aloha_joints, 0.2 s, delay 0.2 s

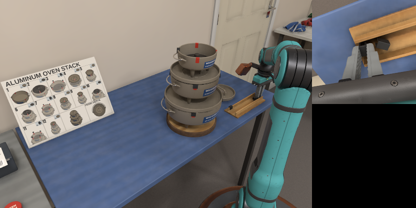R joints 80 1 112 0 66 -50, 162 -572 30, 0 0 -100, 50 86 0, 12. Camera 154 708 762, 37 -74 -57, -90 -44 -1
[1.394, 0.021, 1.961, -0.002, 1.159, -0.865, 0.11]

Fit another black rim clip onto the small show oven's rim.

[1.357, -0.027, 1.906, -0.004, 1.264, -0.889, 0.00]
